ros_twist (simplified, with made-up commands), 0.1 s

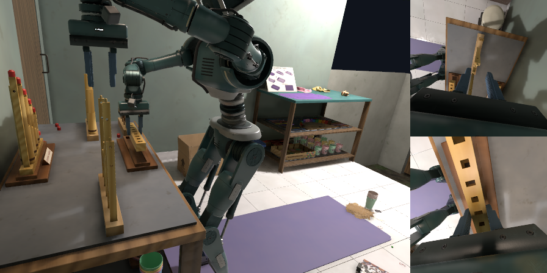R 397 -4 104, -1 3 -100, 100 0 -1, 34. L 529 378 360, -1 -1 -100, 100 -1 -1, 34. Base. Camera 563 1011 456, -40 -85 -33, -91 40 8

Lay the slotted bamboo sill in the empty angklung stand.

right_twist: {linear: {x: -0.013, y: 0.010, z: -0.071}, angular: {x: 0.00, y: 0.00, z: 0.00}}
right_gripper: {position: 0.000}
left_twist: {linear: {x: 0.000, y: 0.000, z: 0.000}, angular: {x: 0.00, y: 0.00, z: 0.00}}
left_gripper: {position: 0.034}
cmd_vel: {linear: {x: 0.000, y: 0.000}, angular: {z: 0.00}}
